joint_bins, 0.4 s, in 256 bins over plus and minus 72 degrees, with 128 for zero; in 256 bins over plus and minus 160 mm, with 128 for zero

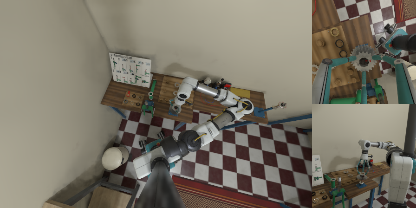R joints 102 89 -90 134 -86 94 127, 313 -317 912, 0 0 -100, -14 99 1, 59, tips 0 -35 199, 32 18 199, -31 18 199. Torso joints 284. Base. Camera 106 -33 1783, 33 -14 -93, -41 -91 0

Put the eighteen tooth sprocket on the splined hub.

127 128 127 128 126 126 128 64 128 128 128 128 128 128 128 128 128 128 128 128 128
